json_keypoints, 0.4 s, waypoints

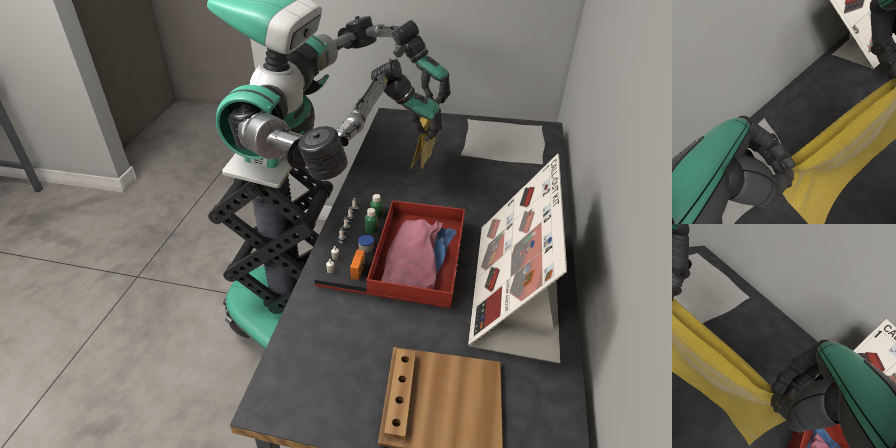R 483 -7 210, 1 9 -100, 99 17 3, 0, tips 17 42 123, 22 57 126, 4 56 126, -13 50 122, -28 52 109. L 479 187 210, 1 -9 -100, -98 18 -3, 0, tips 15 -46 121, 21 -58 126, 4 -59 125, -13 -52 122, -27 -55 109. Base. Camera 645 -1361 975, -24 74 -63, 96 27 -5
{"right": {"points": [481.4, -18.4, 329.0, 473.1, -8.9, 209.3, 492.8, -5.5, 209.9], "thumb": [17.2, 42.1, 122.8], "index": [22.4, 56.7, 125.6], "middle": [3.5, 56.2, 125.6], "ring": [-12.9, 50.5, 121.6], "little": [-27.6, 52.3, 109.2]}, "left": {"points": [478.1, 198.3, 329.7, 469.5, 189.0, 210.0, 489.1, 185.4, 210.5], "thumb": [15.1, -45.5, 121.1], "index": [20.6, -58.1, 125.6], "middle": [4.2, -59.0, 124.7], "ring": [-12.7, -52.5, 121.8], "little": [-27.3, -54.9, 109.0]}, "base": [0.0, 0.0, 0.000]}

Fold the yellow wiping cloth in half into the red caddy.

{"right": {"points": [484.2, -26.2, 329.8, 475.8, -17.0, 210.1, 495.5, -13.7, 210.6], "thumb": [17.9, 60.4, 114.3], "index": [20.4, 42.0, 119.6], "middle": [4.4, 49.7, 122.1], "ring": [-12.8, 50.1, 121.5], "little": [-27.4, 53.2, 109.2]}, "left": {"points": [479.7, 190.7, 331.4, 471.3, 181.4, 211.6, 490.9, 177.7, 212.2], "thumb": [18.2, -60.7, 114.0], "index": [19.8, -44.1, 120.3], "middle": [4.0, -53.5, 122.5], "ring": [-12.7, -53.1, 121.8]}, "base": [-0.3, -0.4, 0.000]}
